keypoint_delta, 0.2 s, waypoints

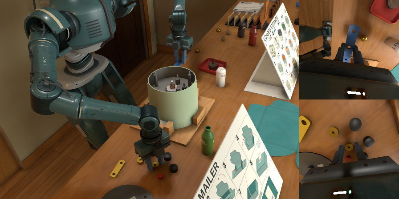R -55 756 643, 0 100 0, 82 0 57, 34. L 81 666 1183, 0 100 0, 86 0 -51, 25. Base. Camera 761, -6 60 80, 100 10 0

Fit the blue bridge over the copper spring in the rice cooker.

R500500500 L495442470477500515521500489
